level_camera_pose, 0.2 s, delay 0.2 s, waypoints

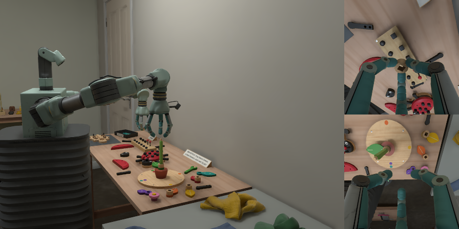R -54 304 1309, -1 100 0, -7 0 -100, 43, tips 0 -30 147, 26 14 147, -25 15 146. L -197 429 2000, -1 100 0, 90 1 43, 21, tips 0 18 145, 16 -9 146, -17 -10 146. Base. Camera 549, 0 17 99, 100 -1 0
R487576577499600500493500400043t500500500i500500500m500500500 L451607750499600500590501543021t500500500i500500500m500500500 B500500500

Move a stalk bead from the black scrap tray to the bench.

R487576577500600500493500400042i499499499 L451608750499600500591501542007t500481490i476514484m526514483 B498459470
